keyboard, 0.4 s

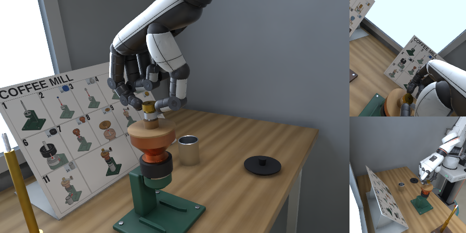R -55 158 459, -1 100 0, -85 -1 53, 15, tips 25 40 154, 26 89 156, 9 63 99, -14 59 88, -31 58 79. Base. Camera 1168, -3 35 94, 100 8 0

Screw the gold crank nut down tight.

> x9 thumb -14 7 0 index 13 -7 0
